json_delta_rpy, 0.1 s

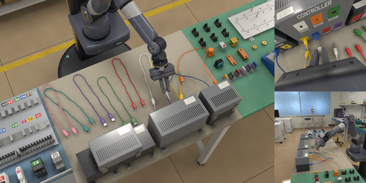R 653 110 87, 64 -7 -77, -11 -99 0, 13. Base. Camera 1267 -398 1503, -42 24 -88, 46 89 2

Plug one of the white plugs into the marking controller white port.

{"arm": {"position": {"x": 10.3, "y": 8.3, "z": 10.6}, "rotation": {"roll": -0.1, "pitch": 0.0, "yaw": 1.5}, "grip": 0.00}}
